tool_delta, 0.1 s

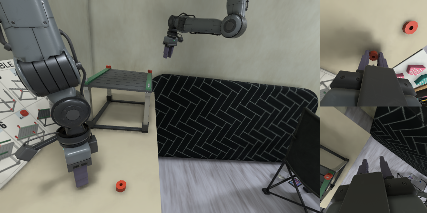R 60 78 1065, -8 98 20, 67 -10 74, 36. L -177 357 282, 0 100 0, 57 0 -82, 27. Base. Camera 381, 5 40 91, 99 -12 0

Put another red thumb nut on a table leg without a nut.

R500500500500500500500 L504483476500500485492 B500500500
